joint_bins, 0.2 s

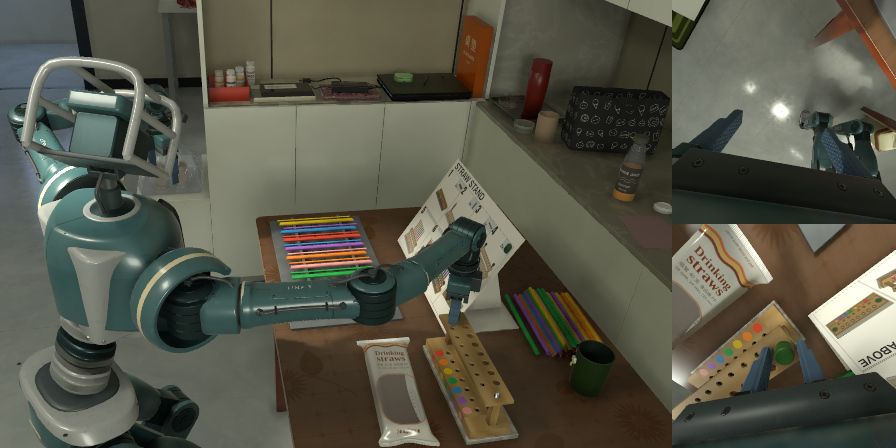R joints 93 40 -94 48 -87 89 64, 604 -391 880, 2 0 -100, 83 55 2, 35. L joints 2 103 8 110 106 -95 21, 353 441 972, 0 0 -100, 0 -100 0, 110. Torso joints 302. Base. Camera -355 -1002 1766, 59 62 -52, 74 -67 4

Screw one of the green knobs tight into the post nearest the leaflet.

127 128 130 128 127 129 46 81 128 128 128 128 128 128 128 255 128 128 128 128
